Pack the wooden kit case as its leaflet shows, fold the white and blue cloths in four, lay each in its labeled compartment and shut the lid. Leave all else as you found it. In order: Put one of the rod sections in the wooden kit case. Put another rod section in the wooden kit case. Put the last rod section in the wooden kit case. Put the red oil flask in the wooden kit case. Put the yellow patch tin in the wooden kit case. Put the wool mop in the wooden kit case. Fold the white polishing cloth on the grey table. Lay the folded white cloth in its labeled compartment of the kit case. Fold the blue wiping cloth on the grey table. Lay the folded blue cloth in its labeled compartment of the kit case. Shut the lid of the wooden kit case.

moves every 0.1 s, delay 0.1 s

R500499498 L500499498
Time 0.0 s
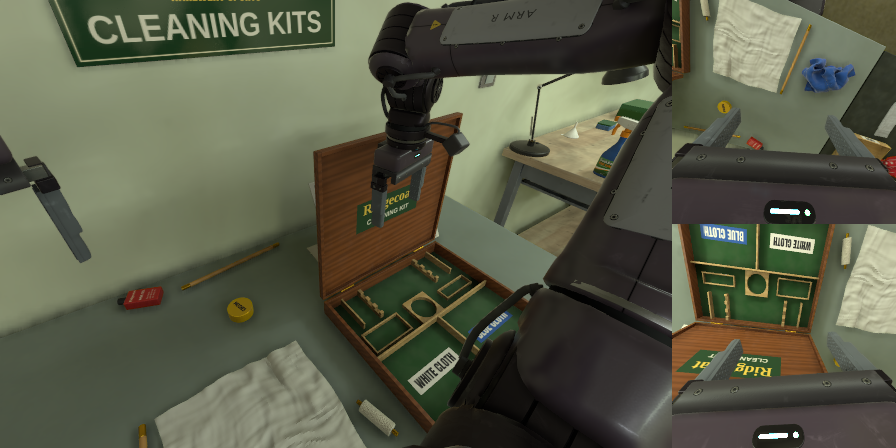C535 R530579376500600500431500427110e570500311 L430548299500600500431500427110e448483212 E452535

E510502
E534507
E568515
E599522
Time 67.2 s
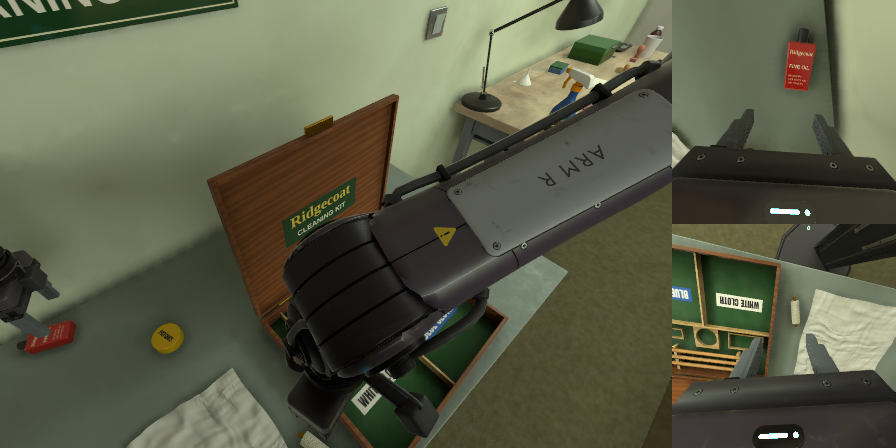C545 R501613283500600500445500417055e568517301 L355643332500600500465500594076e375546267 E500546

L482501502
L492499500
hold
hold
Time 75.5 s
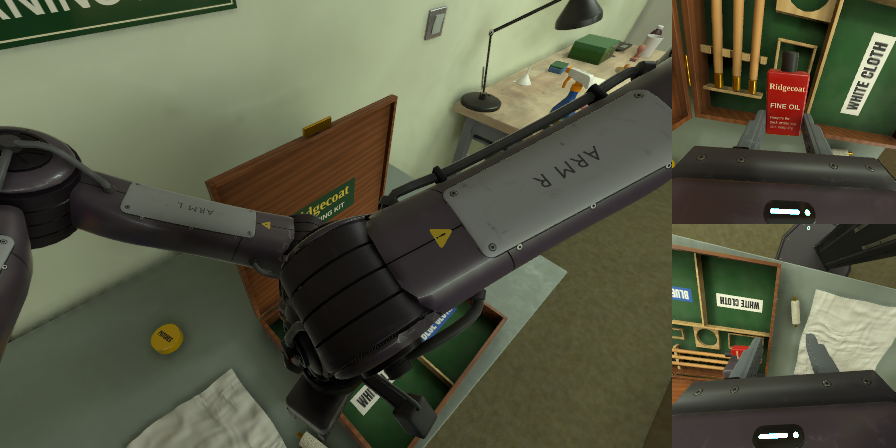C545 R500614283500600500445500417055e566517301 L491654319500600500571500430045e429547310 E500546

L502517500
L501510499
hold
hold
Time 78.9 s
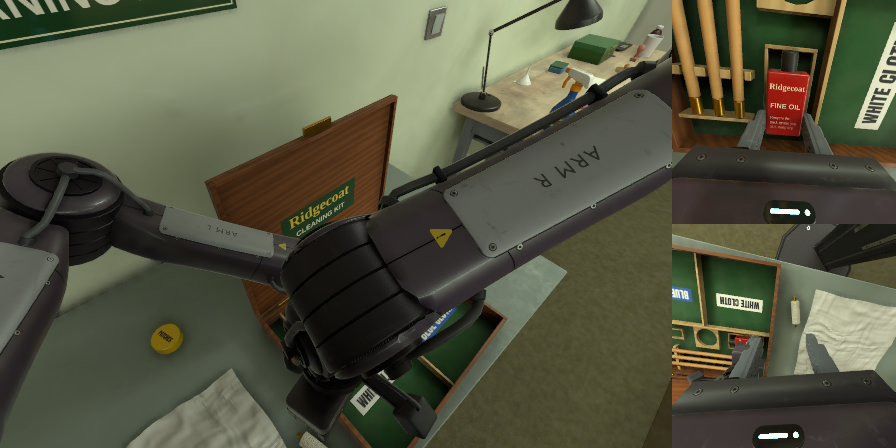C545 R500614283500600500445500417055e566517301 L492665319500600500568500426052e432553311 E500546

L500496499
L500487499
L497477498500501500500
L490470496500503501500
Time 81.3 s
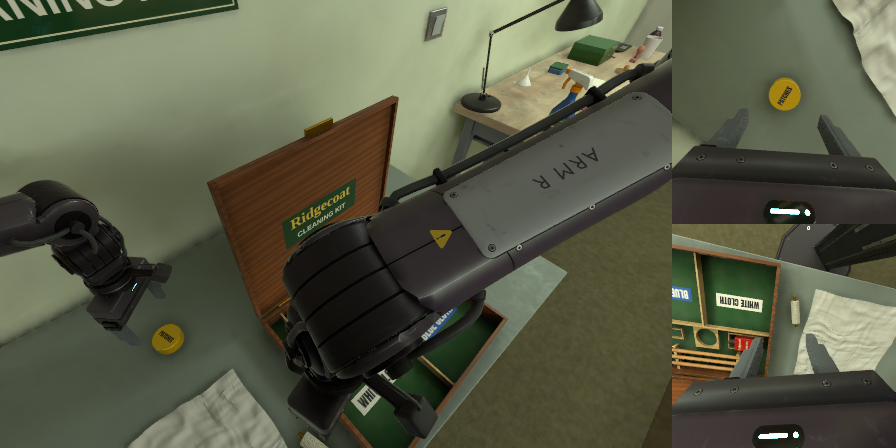C545 R500614283500600500445500417055e567517301 L408646330501600500490500400090e377546270 E500546

hold
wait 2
L502499499
hold
hold
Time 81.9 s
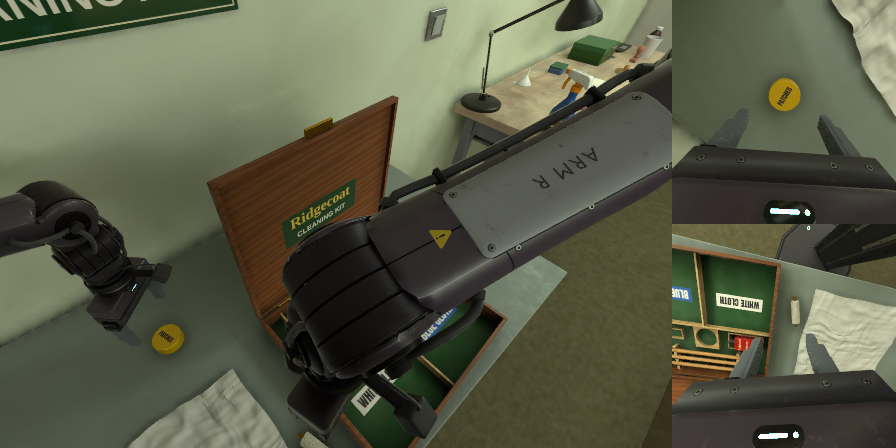C545 R500614283500600500445500417055e567517301 L408646330500600500490500400090e377546270 E500546

hold
L502509498
L503519498500500501500
L502528498
L502533499
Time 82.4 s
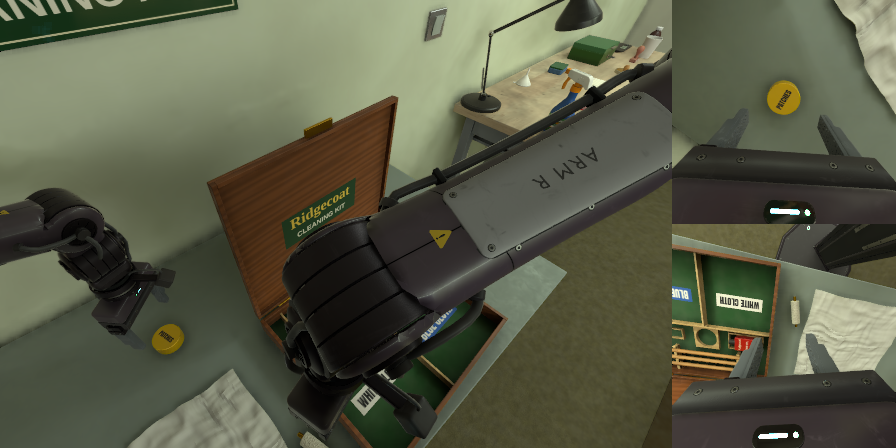C545 R500614283500600500445500417055e567517301 L409652330500600500490500400090e378548273 E500546

L502531499
L502525499e506513509
L501518498e503513505
L501513498e503509505
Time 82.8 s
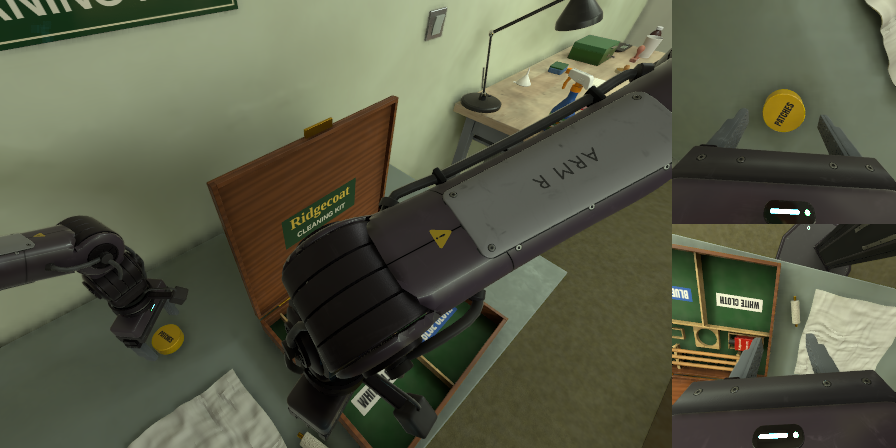C545 R500614283500600500445500417055e567517301 L409664330500600499490499400090e380553276 E500546

R501499499 L500507499
hold
hold
L502498499500500500464
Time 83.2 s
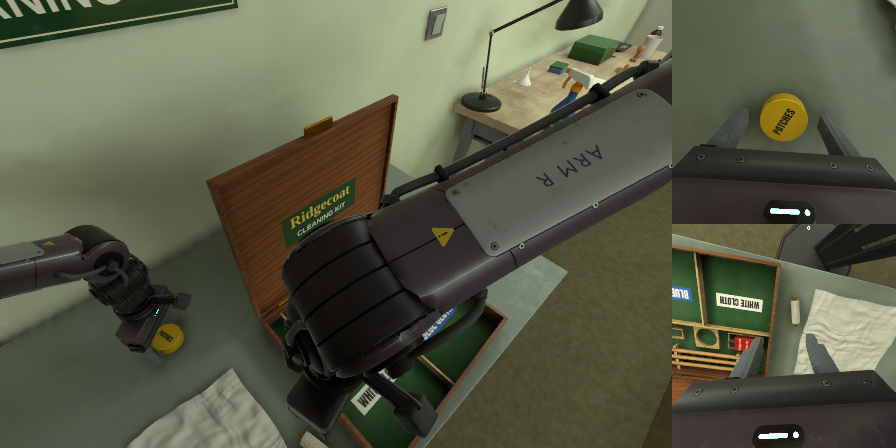C545 R500613283500600500445500417055e567517301 L409667330500600500490500400090e380553277 E500546

hold
L501499499
hold
hold
hold
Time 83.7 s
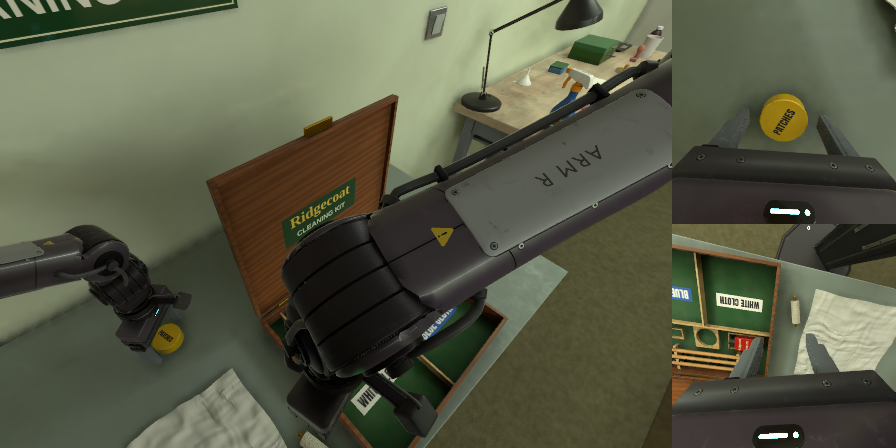C545 R500613283500600500445500417055e567517301 L409667330500600500491500400073e380553277 E500546

hold
hold
hold
L501499499500500500496
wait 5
L501487499
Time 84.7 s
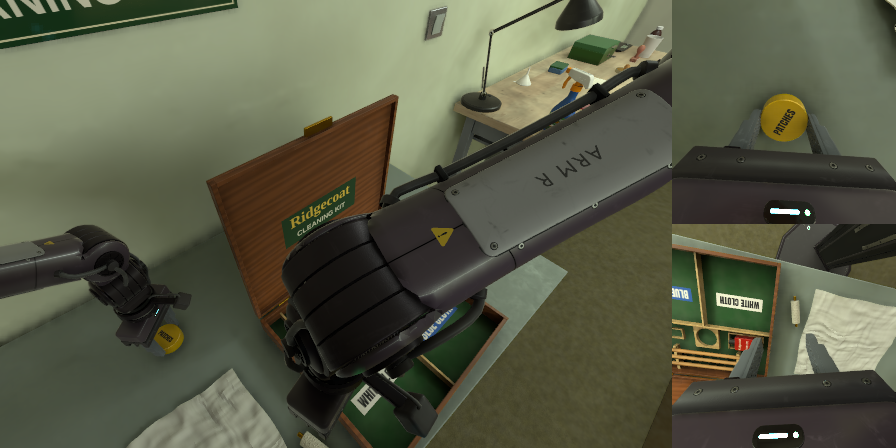C545 R500613283500600500445500417055e567517301 L409667330500600500491500400057e380553277 E500546

L502475498500501500500
L510463495501502500500
L521458491501504500500
L534468486500506501500
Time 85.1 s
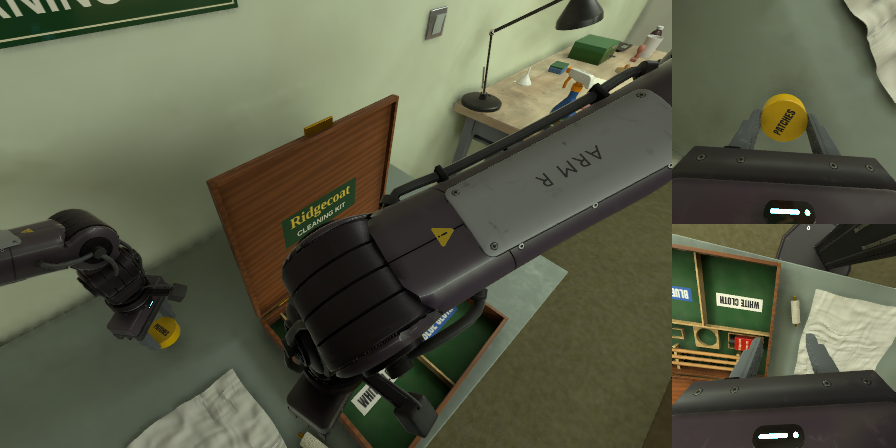C545 R500613283500600500445500417055e567517301 L413653328500600501487501401057e378549272 E500546

L545482482499508501500
L550492480499509500500e511495519
L552496480500509499500e514496522
L553497482500509500500e519498528
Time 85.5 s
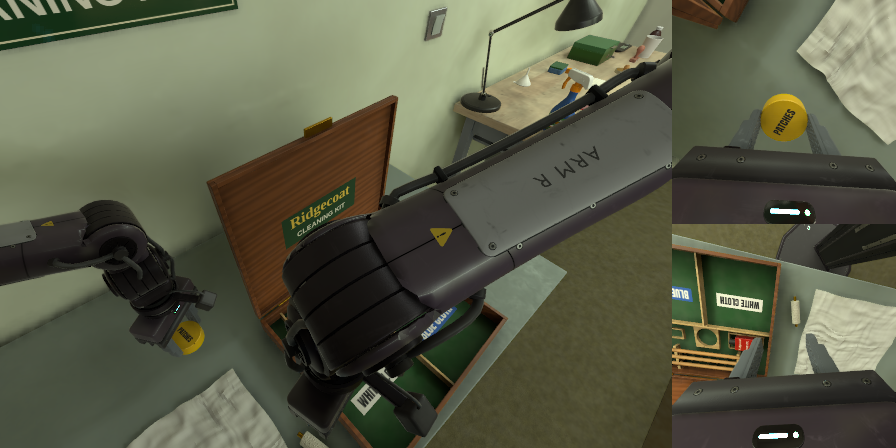C545 R500614283500600500445500417055e567517301 L434648320500600500474500403057e381547279 E500546

L553497485500509500500e524500532
L554498491500509500500e531500536
L555499497500510500500e538501538
L555500505500510500500e542500537
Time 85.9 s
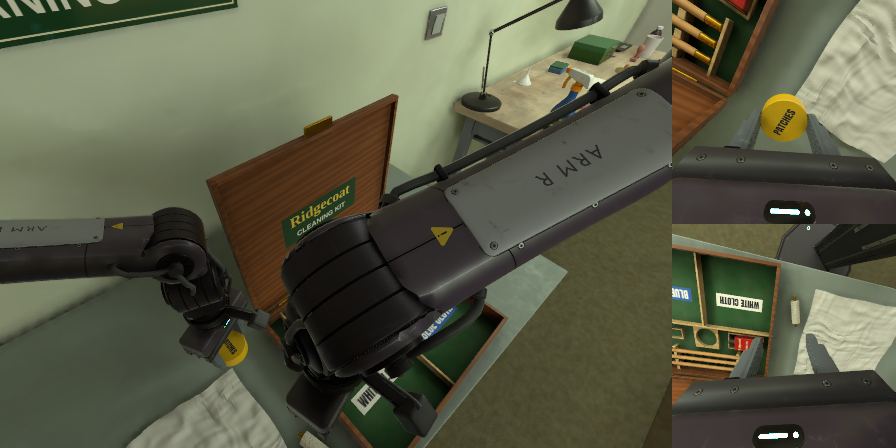C545 R500613283500600500445500417055e567517301 L457647315499600500461500408057e395546294 E500546

L554501511500510499500
L552502517500510499500
L549503521500510500500
L548502525500510500500
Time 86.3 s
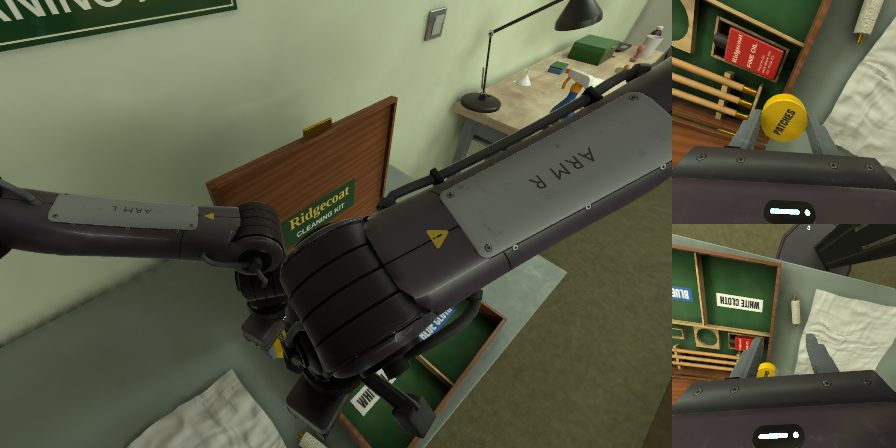C545 R500614283500600500445500417055e566517301 L480649322499600500447500415057e416549307 E500546

L548502526500510500500
L548502526501509500500
L547503526501509499500
L546503526501509499500
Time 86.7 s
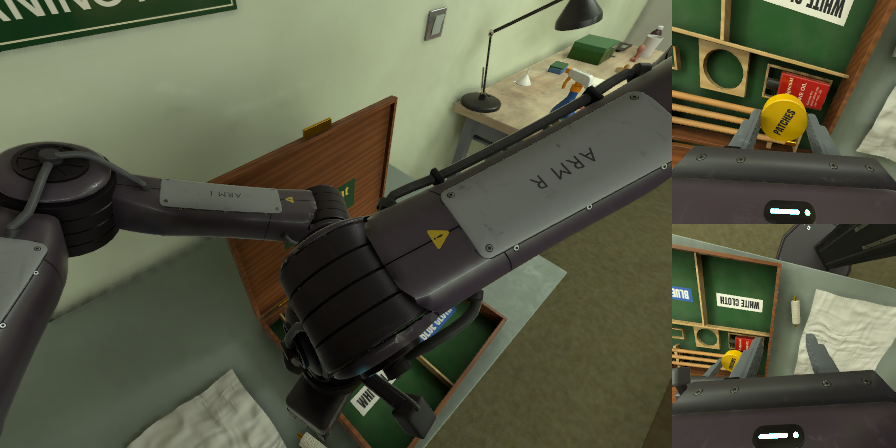C545 R500614283500600500445500417055e566517301 L501651334499600500435499424057e438551312 E500546

L545505525501509500500
L538512521501508500500
L529520516500506500500
L515522509
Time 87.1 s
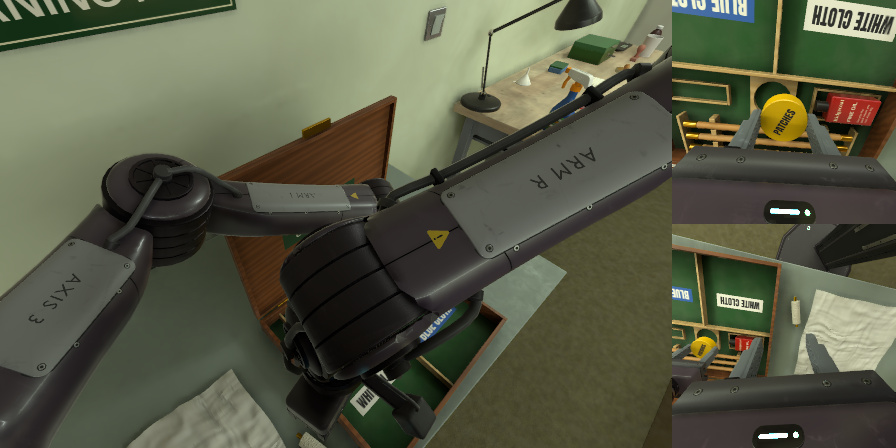C545 R500614283500600500445500417055e565517301 L518657343499600499427499432057e460556309 E500546

L504518503501501499500
L499509501
L497502500
hold
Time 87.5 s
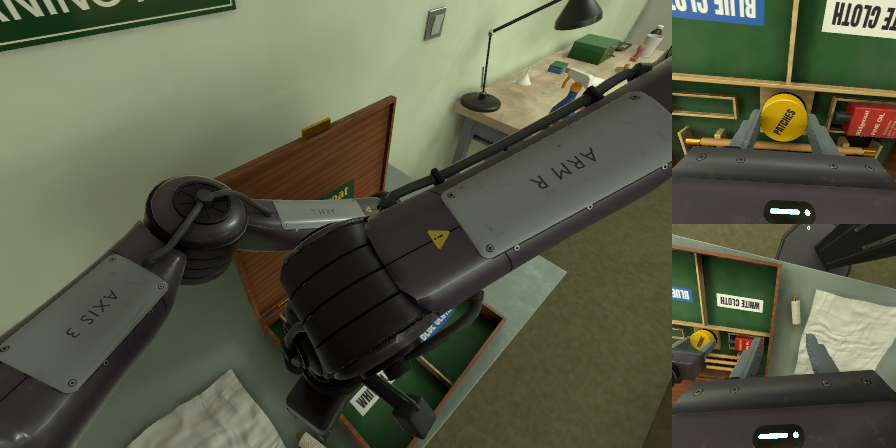C545 R500614283500600500445500417055e566517301 L520662344500600500426500433057e463559308 E500546

hold
hold
hold
L498499499
L497498498
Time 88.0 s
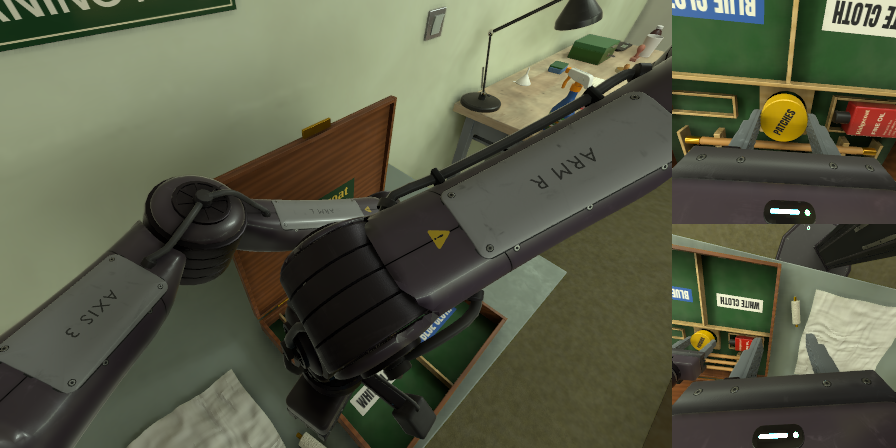C545 R500614283500600500445500417055e565517301 L519662344500600500426500433057e463559309 E500546

hold
L499499499
hold
hold
L500500498
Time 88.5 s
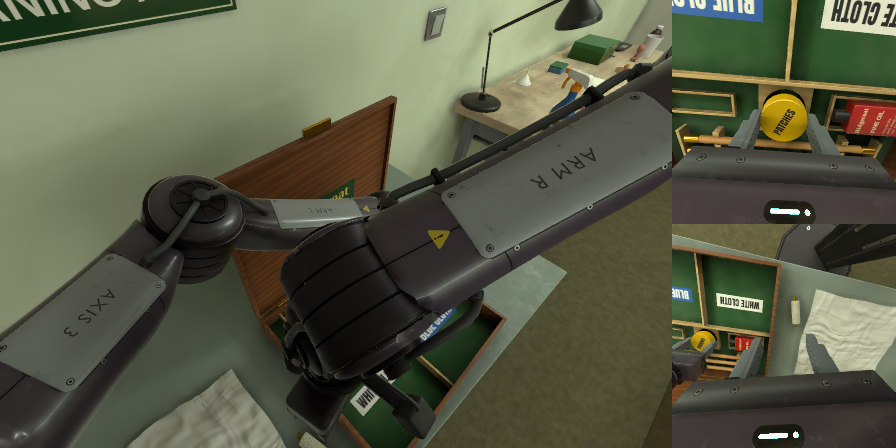C545 R500614283500600500445500417055e566517301 L519662344500600500426500433057e462559309 E500546

L500502497
L500504497
L500504498
L500504499
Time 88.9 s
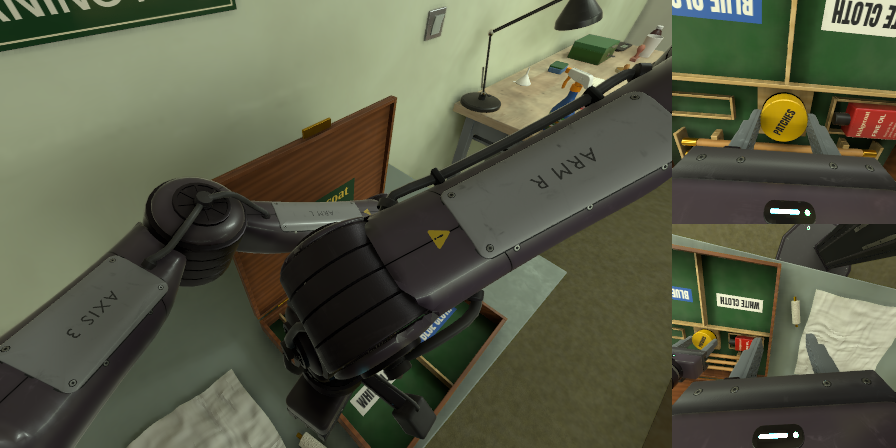C545 R500614283500600500445500417055e566517301 L519663344500600500426500433057e463560308 E500546

L499505499
L499505498
L499504499
L499502499
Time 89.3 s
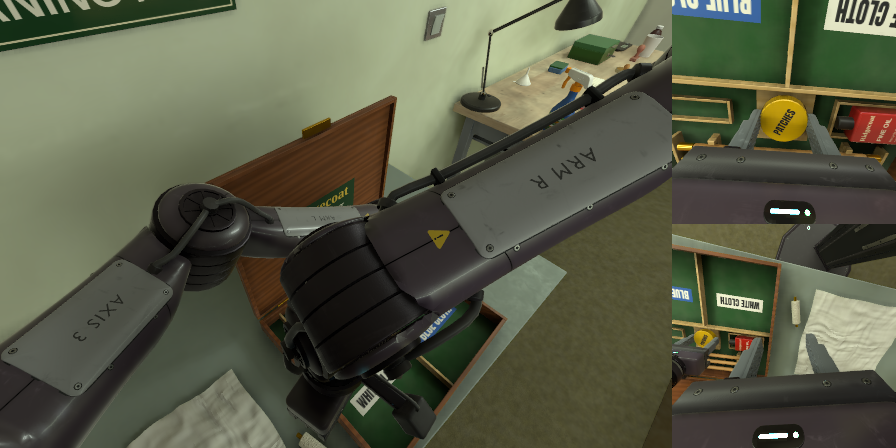C545 R500614283500600500445500417055e566517301 L520666344500600500426500433057e464562308 E500546

hold
hold
L499501499500500500511
hold
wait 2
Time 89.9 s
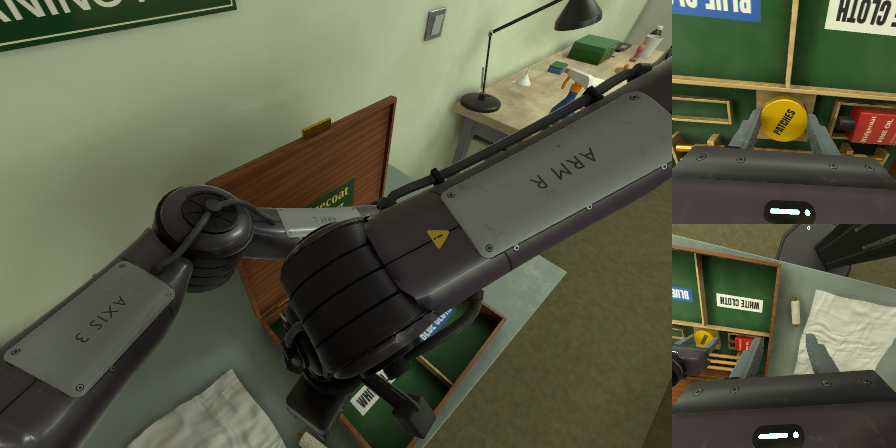C545 R500614283500600500445500417055e566517301 L519666344500600500426500433067e464562308 E500546

hold
hold
R499503497 L499493498
R499511495 L499483498
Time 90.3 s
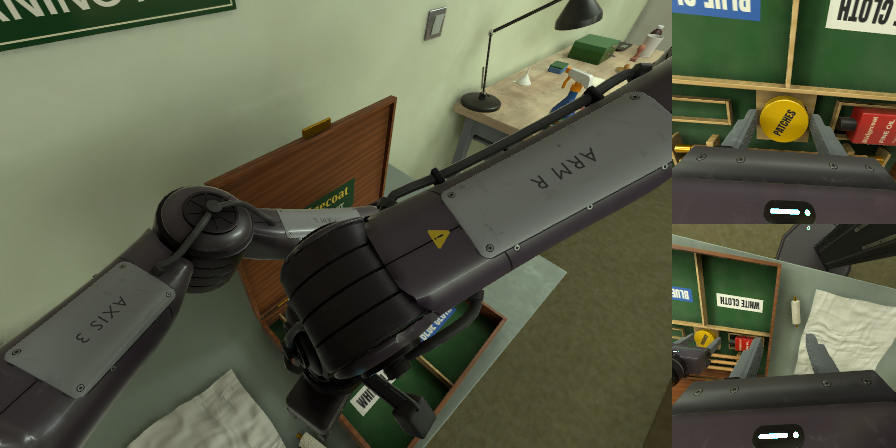C545 R500615283500600500445500417055e565518301 L519665344500600500426500433068e464561308 E500546

R498522493 L495475497500499500500
R497532490 L488470493500497500500
R497539488 L477473487500494500500
R496541488 L463484479500490500500
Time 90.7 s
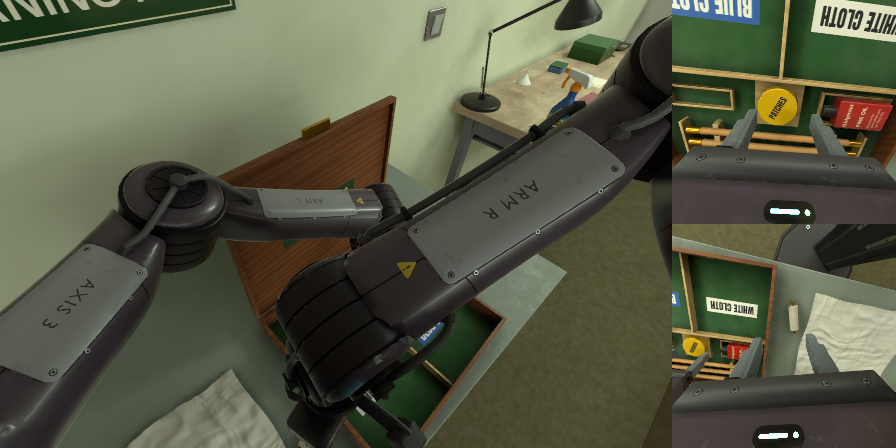C545 R499628279500600500445500417055e558526305 L514654341500600500429500429068e454553311 E500546

R496539488e482524507 L454493474500488500500
R497534489e485520505 L452496473500488500500
R499526492e490517504 L454496472499488500500
R500518494e494512503 L455495472499488500500
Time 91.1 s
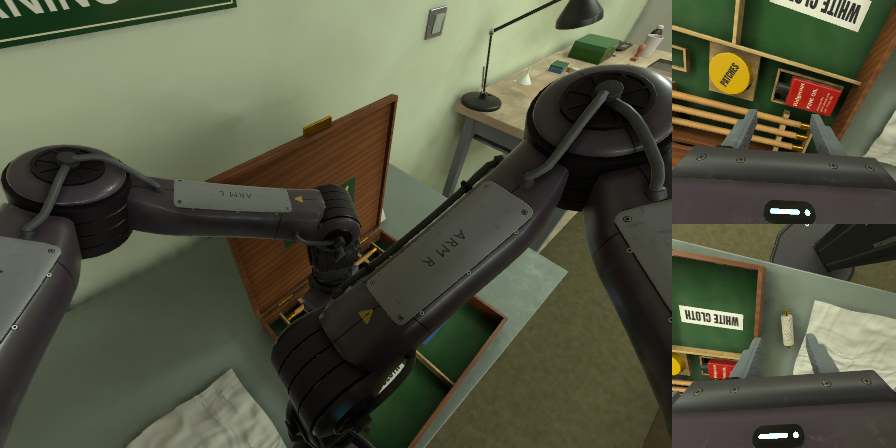C545 R498643275500600500445500417055e552535308 L494651330500600500444500417068e430551311 E500546

R501510496 L454496473500488500500
R500503498 L454496474500488501500
L453496475499488501500
L452496478499489500500
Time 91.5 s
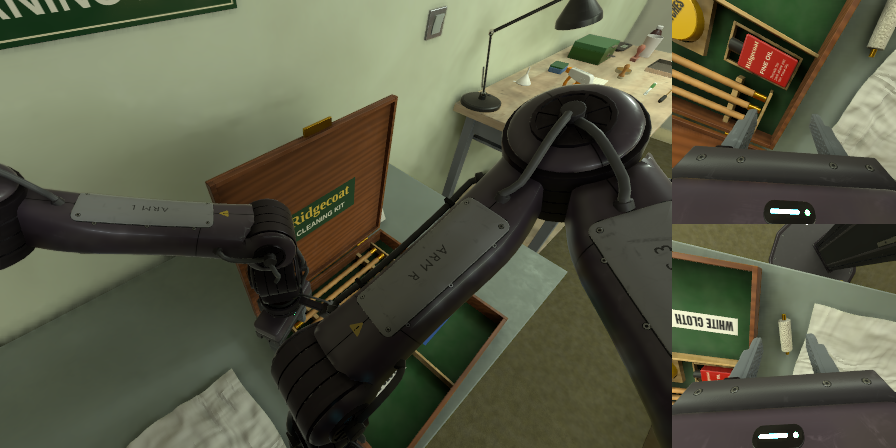C545 R498645274500600500445500417055e550537308 L473649320500600500460500408068e408550303 E500546

R501500499 L453497482500490500500
L456497487500492501500e464496472
L465498490499494501500e472496476
L476498494499496500500e483498483
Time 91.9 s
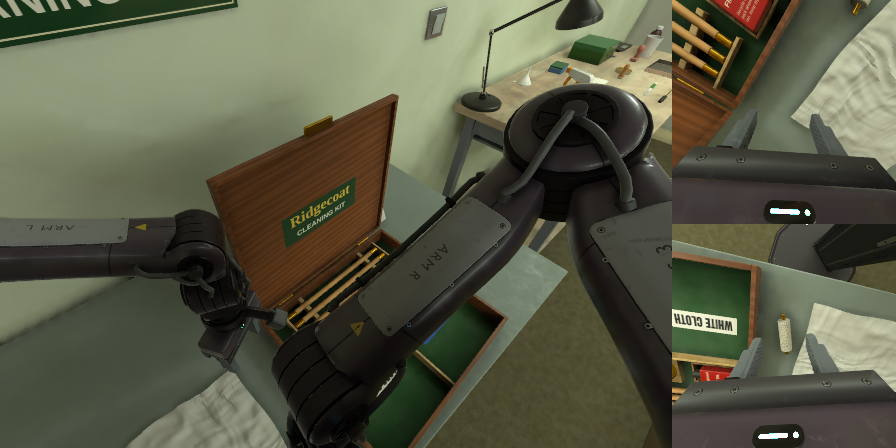C545 R498645275500600500445500417055e551537308 L454648314500600500472500404068e392548291 E500546

L486499496500498500500e491498490
hold
hold
hold
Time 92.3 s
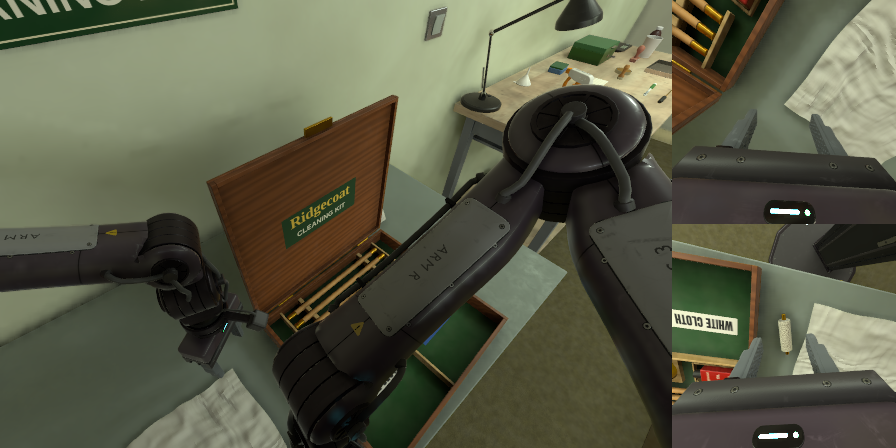C545 R498646275500600500445500417055e551537308 L450648314500600500474500404068e389548288 E500546

hold
hold
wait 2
L502499500
hold
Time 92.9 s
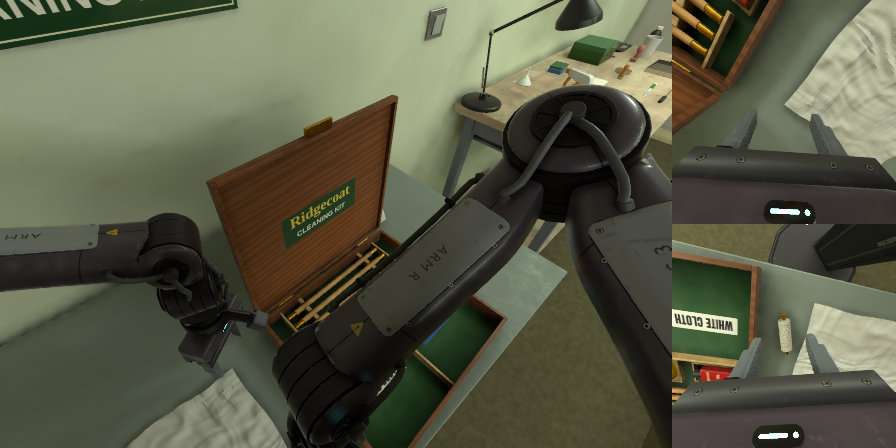C545 R498646275500600500445500417055e551537308 L450648314500600500474500404068e389548288 E500546

hold
hold
R496508502
R491519505
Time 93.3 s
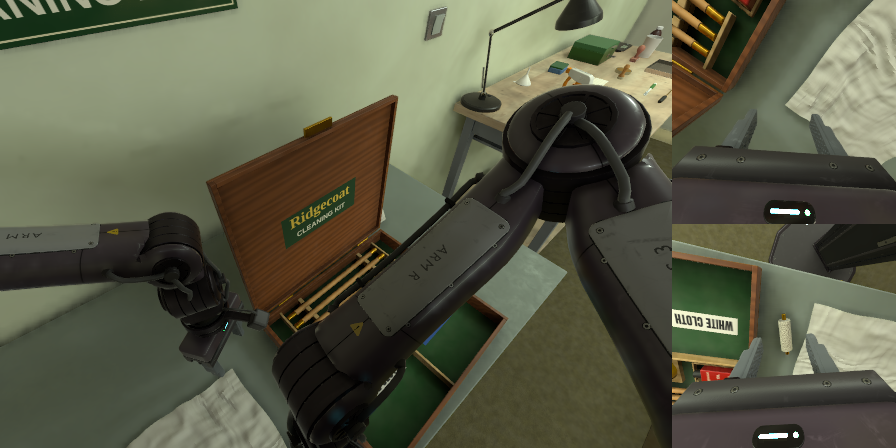C545 R497647275500600500445500417055e550538308 L451648314500600500474500404068e389548289 E500546

R488529507
R487534508501500501500e491528502
R491532506e496533502
R497527502e499528500
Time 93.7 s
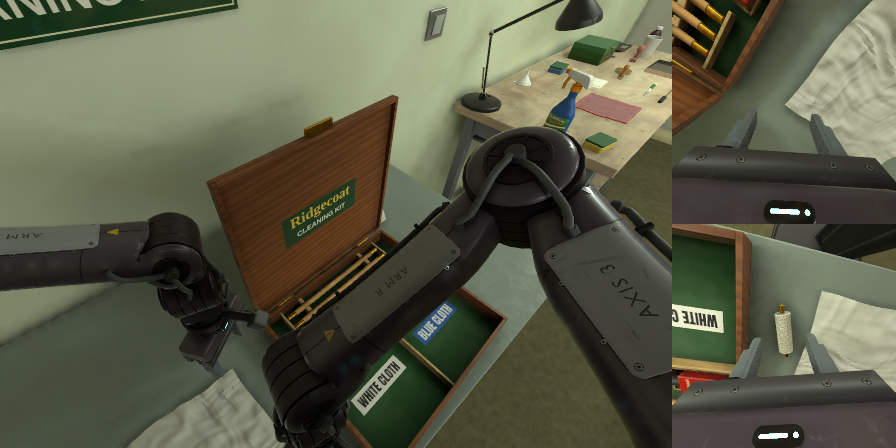C545 R492661278500600500445500417055e546550309 L451648314500600500474500403068e389548288 E500546

R500521500
R501515499e501516499 L501499498
R501508499e504511500
hold
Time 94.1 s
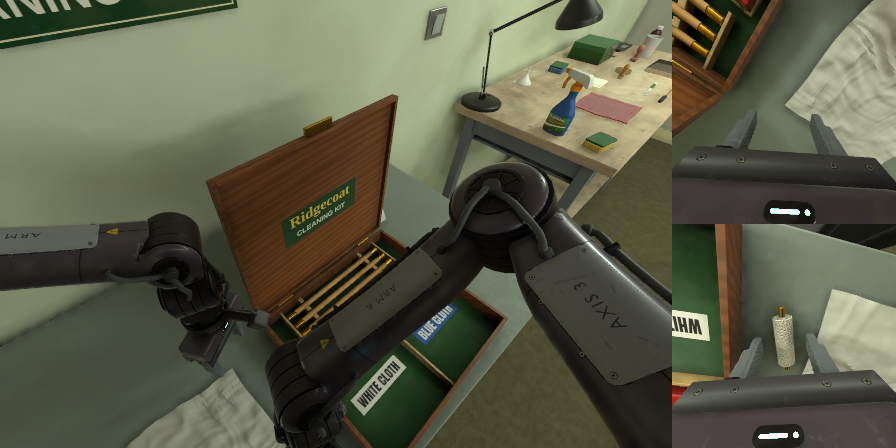C545 R492668279500600500445500417055e545557309 L451648314500600500474500404068e389548288 E500546

R501500499
R501499499500500500463
hold
hold
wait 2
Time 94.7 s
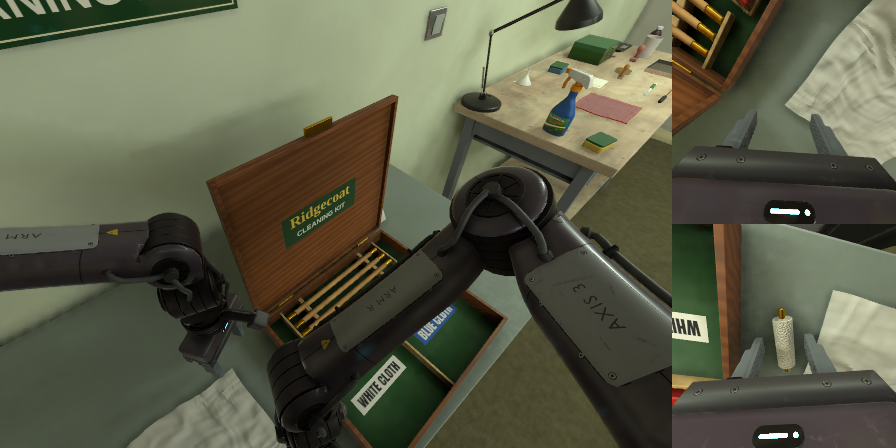C545 R492668279500600500445500417037e546557309 L451648314500600500474500404068e389548288 E500546

hold
hold
hold
R501500499500500500493
R501500499500500500504
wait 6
R501489499
R501477500500499500500
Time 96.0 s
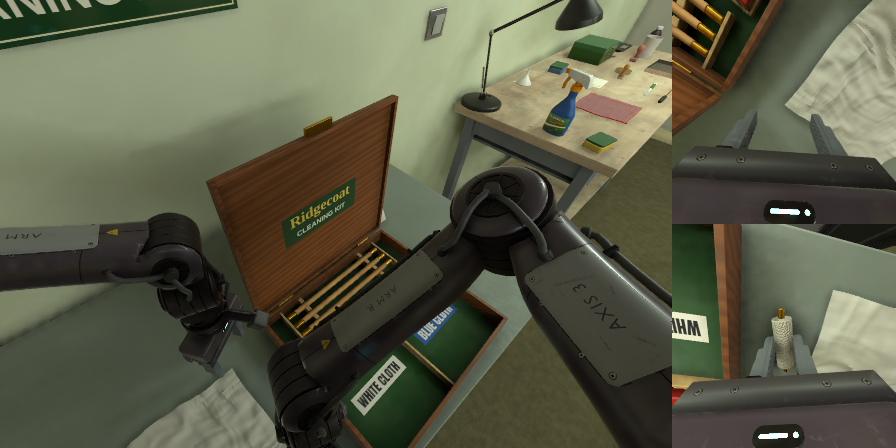C545 R492668279500600500445500417023e546556309 L451648314500600500474500404068e389548288 E500546

R504466505500497500500
R509461512500493500500
R515470523499488500500e524470500
R520485533499485500500
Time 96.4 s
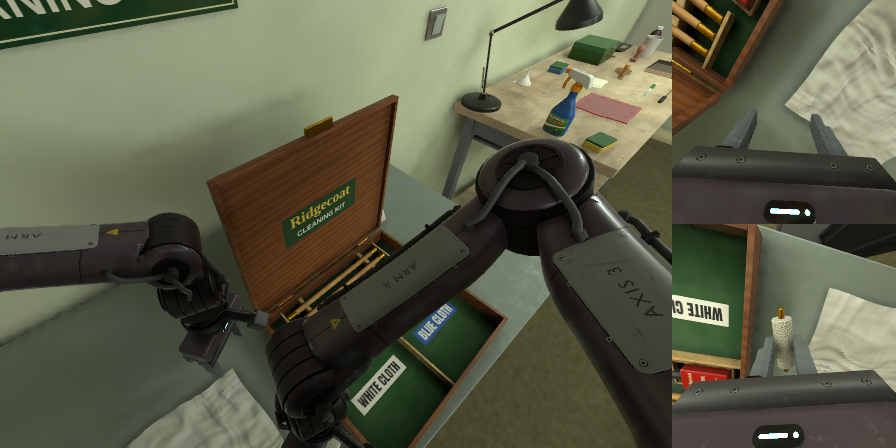C545 R495653283500600500452500412023e554545310 L451648314500600500474500404068e389548288 E500546

R521495537500483500500
R521499538500483500500
R521500537500483500500
R522500537501483500500e518488496
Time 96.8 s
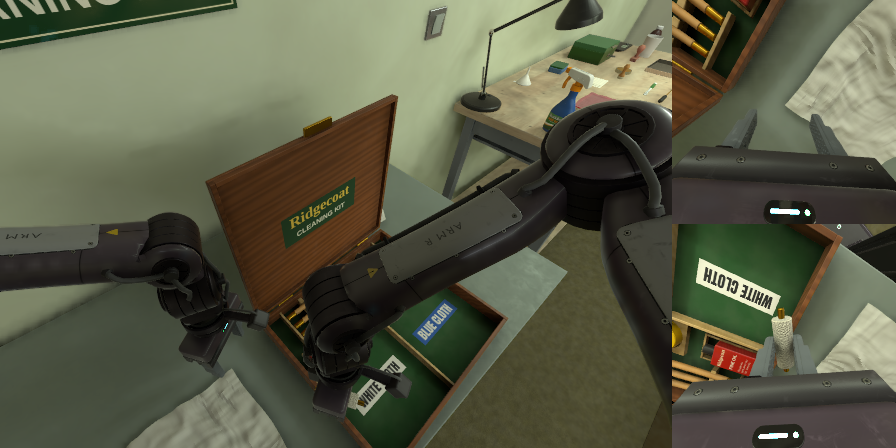C545 R504651299500600499475499403023e565539308 L450648314500600500474500404068e389548288 E500546

R522500537501482500500e514488496
R522499538500482500500e513489496
R522499538500483501500e512491496
R522500538501483501500e513499497
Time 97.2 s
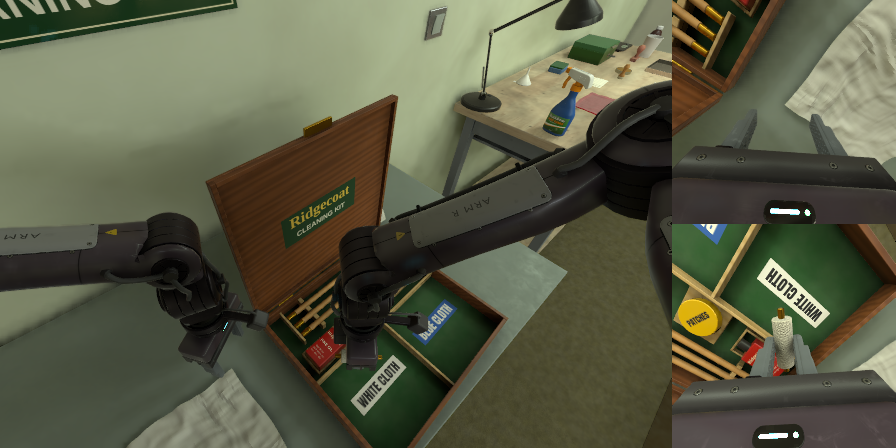C545 R513651316500600499502499400023e571534306 L450648314500600500474500404068e389548288 E500546

R523500539501482500500e514508499
R524501539500482500500e513513500
R523500540500483500500e511514500
R524500540501483500500e508514500
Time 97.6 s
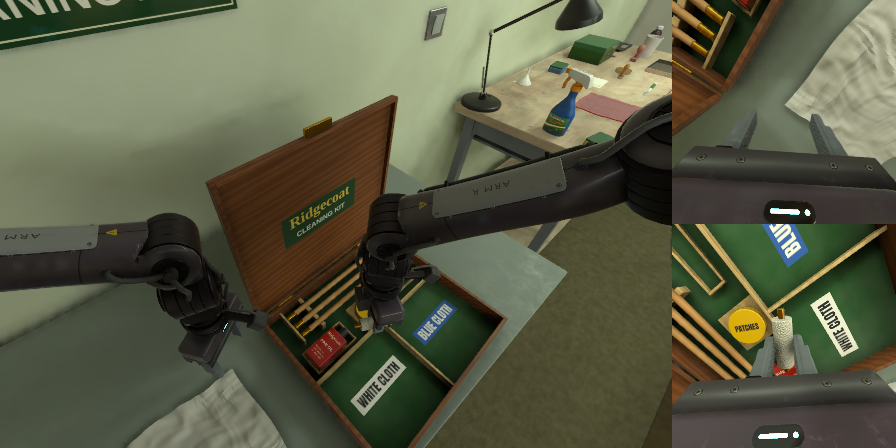C545 R523652334500600499528499404023e577538305 L450648314500600500474500404068e389548288 E500546

R524500541501482500500e504514501
R523500541500482500500e497515503
R523501541500482500500e493515504
R522503539501483500500e491517504
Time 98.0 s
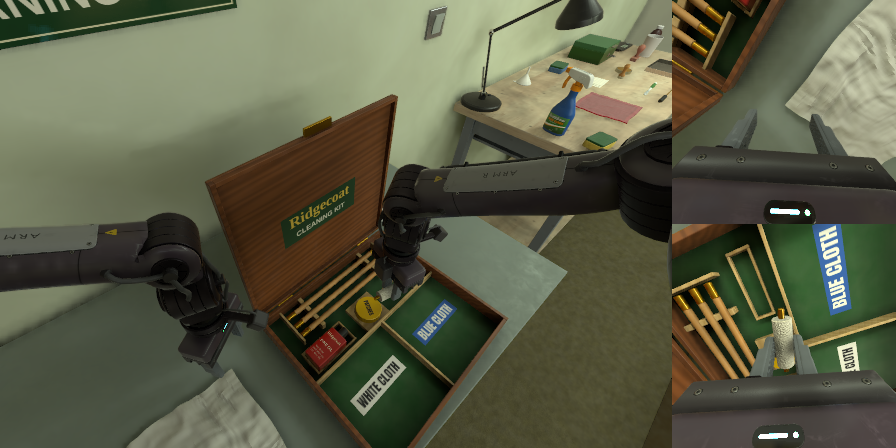C545 R534652353500600499552499415023e577544306 L450648313500600500474500404068e388548288 E500546

R519513531501486500500e486520505
R513522522501490500500e483524505
R507522511501495500500e487524503
R503517502501498500500e493520502
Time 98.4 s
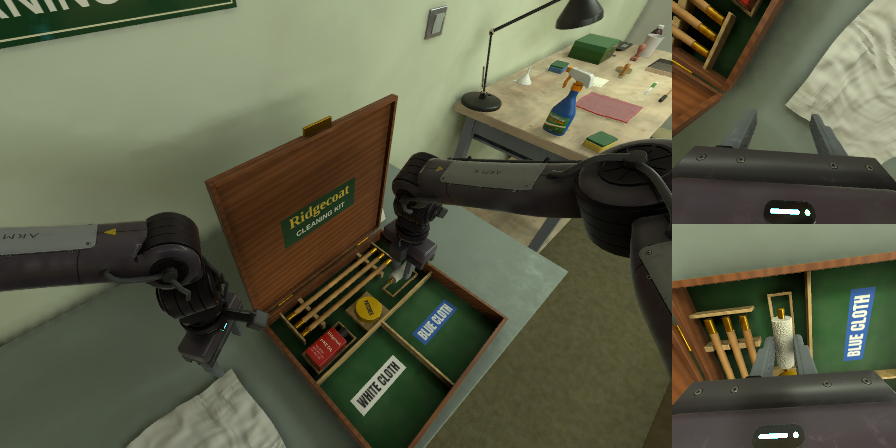C545 R541659365500600500567500426023e573553307 L450648313500600500474500404068e388548288 E500546

R501508499e495510502
hold
R500499498
hold
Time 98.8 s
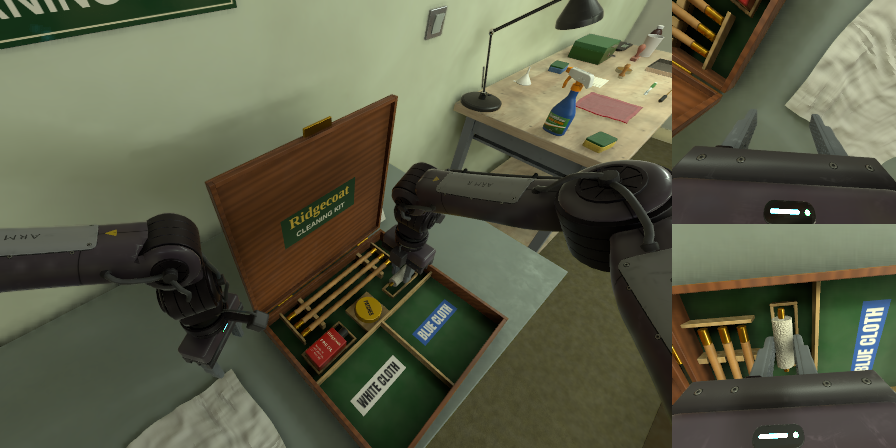C545 R541662365500600500568500427023e573555307 L450648313500600500474500404068e388548288 E500546

hold
R501501497
R501503496
R501504496
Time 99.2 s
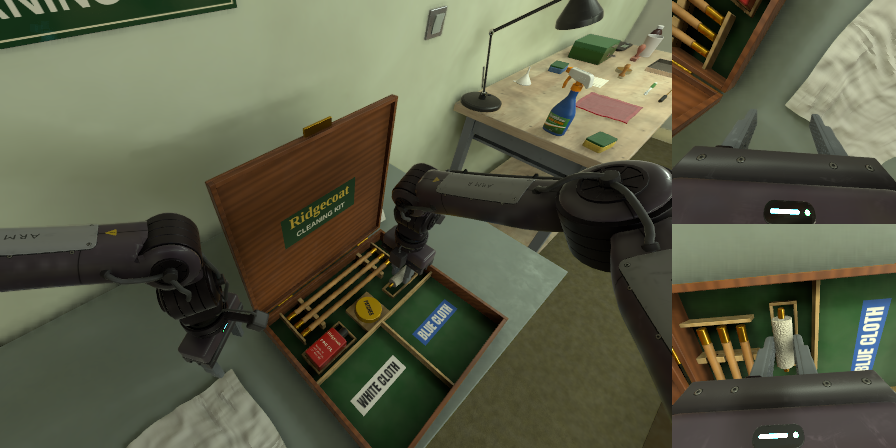C545 R541663365500600500568500427023e573555307 L450648313500600500474500404068e388548288 E500546

R501504497
R501505497
R500505498
R500505499
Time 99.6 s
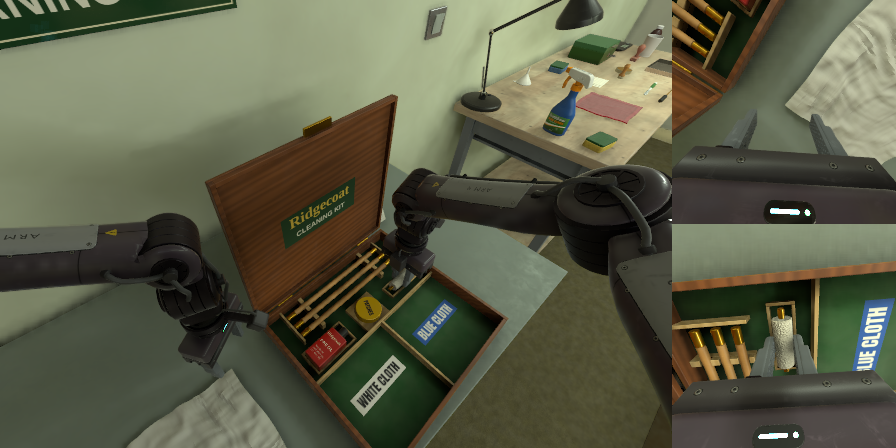C545 R541665364500600500568500427023e573557307 L450648313500600500474500404068e388548288 E500546

R501504499
R501503498
R501503498499500500500
hold
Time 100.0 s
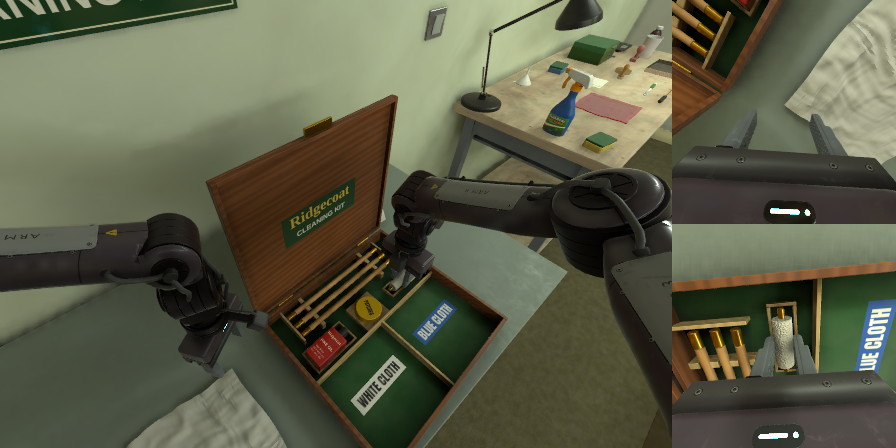C545 R541666365500600500568500427023e572557308 L450648314500600500474500404068e389548288 E500546

R501500498500500500500
hold
hold
hold
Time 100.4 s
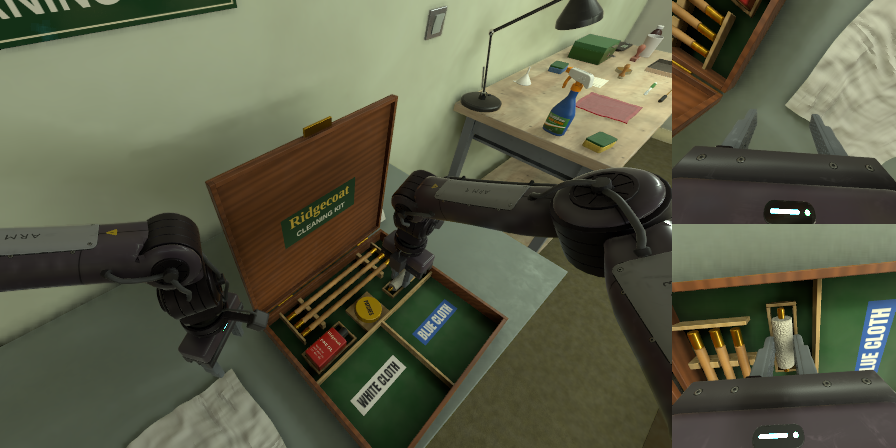C545 R541666365500600500568500427023e572557307 L450648313500600500474500404068e389548288 E500546

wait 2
R501500498500500500510
R501500498499500500507
hold
R501500498500500500500
hold
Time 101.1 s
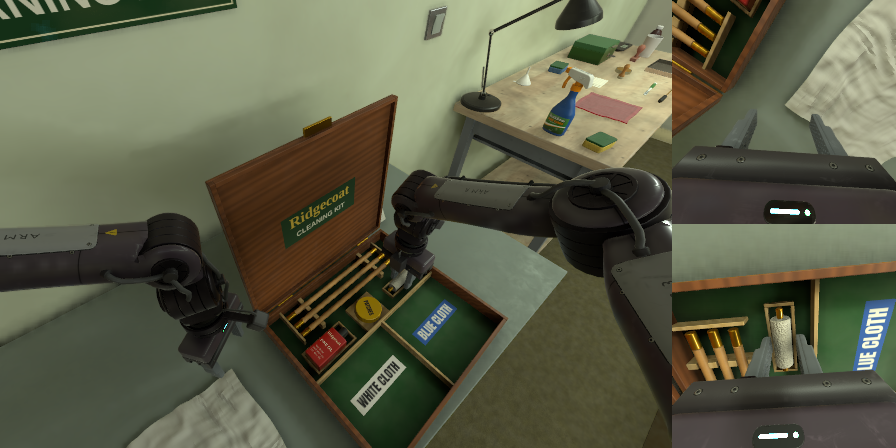C545 R542666365500600500568500427032e572557308 L450648313500600500474500404068e388548288 E500546

hold
R500494499 L504500496500498500477
R500484499 L510501492500496500500
R501474496500502500500 L518503485500492500500
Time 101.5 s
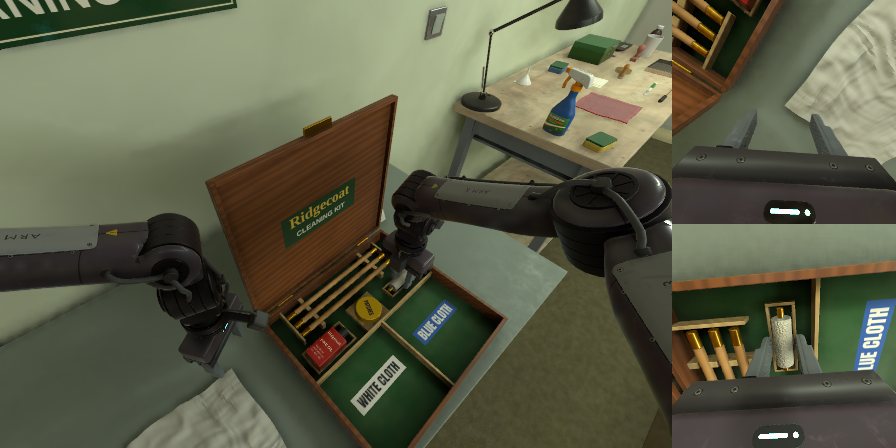C545 R541664364500600500568500427030e573555307 L451648312500600500476500403068e389549289 E500546

R501468491500505500500 L526505478500488500500
R500473485500509500515 L529505476500487500500
R500487478500514500500 L527505477500488500500
R500497473500517500500 L522504482500490500500
